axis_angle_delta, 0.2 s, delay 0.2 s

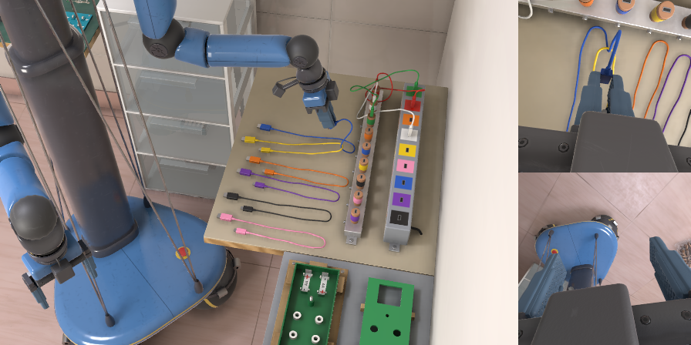R 441 -261 221, 0 0 -100, 0 -100 0, 94. L 368 475 118, 24 20 -95, 64 -77 0, 11. Base. Camera 1222 -356 1387, -51 37 -78, 62 79 -3

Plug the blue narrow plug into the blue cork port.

right position: 0.0 0.0 0.0
left position: 5.6 3.4 -0.4; rotation: 0.64 -0.77 -0.01 23.7; gripper: 0.0
base: 0.0 0.0 0.0
